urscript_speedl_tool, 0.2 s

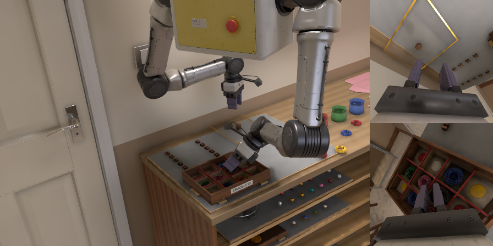R 72 801 1306, -71 70 -2, 24 27 93, 13. L 127 715 1637, 0 100 0, -45 0 -89, 40. Base. Camera 864, -5 43 90, 99 11 0

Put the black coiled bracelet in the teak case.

speedl(in_tool([-0.020, 0.008, 0.024, 0.01, -0.03, 0.02]), a=5) # right
rq_move(180) # right
speedl(in_tool([0.000, 0.000, 0.000, 0.00, 0.00, 0.00]), a=5) # left
rq_move(146) # left
set_base([0.000, 0.000, 0.00])
